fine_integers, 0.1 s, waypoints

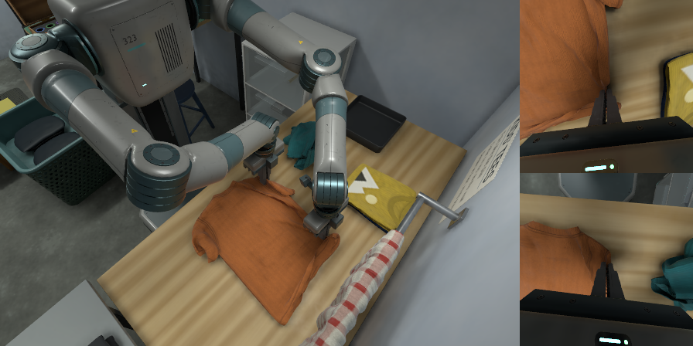R 478 66 808, 0 4 -100, 8 100 4, 4. L 737 39 804, 9 8 -99, 8 99 9, 4. Base. Camera 825 -340 1608, -39 43 -82, 74 67 0
47755,6610,80759,-1309,-31360,-584,362,73733,3882,80367,1336,30510,1318,353,0,0,0

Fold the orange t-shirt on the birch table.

47614,4639,82359,-1300,-31116,-2890,0,73547,2223,81730,1476,29819,3033,0,36,80,6
